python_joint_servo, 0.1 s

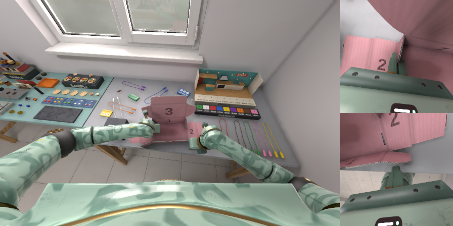R joints 14 33 -50 115 60 -99 82, 314 -129 38, 12 18 -98, 5 -98 -18, 0. L joints 47 28 -88 94 41 -81 105, 445 109 18, 47 0 -88, 1 -100 0, 2. Torso joints 425. Base. Head 0 54. Camera 109 0 652, 58 0 -81, 0 -100 0
right.servo_j([0.244, 0.576, -0.865, 2.011, 1.048, -1.732, 1.438])
right.gripper.move(0.000)
left.servo_j([0.824, 0.481, -1.535, 1.639, 0.717, -1.407, 1.826])
left.gripper.move(0.002)
torso.move(0.425)
base.move(0.000, 0.000, 0.000)
head.move(0.001, 0.950)

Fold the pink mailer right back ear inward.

right.servo_j([0.252, 0.571, -0.865, 2.002, 1.054, -1.735, 1.436])
left.servo_j([0.817, 0.471, -1.545, 1.601, 0.692, -1.365, 1.811])
left.gripper.move(0.000)
head.move(0.003, 0.949)
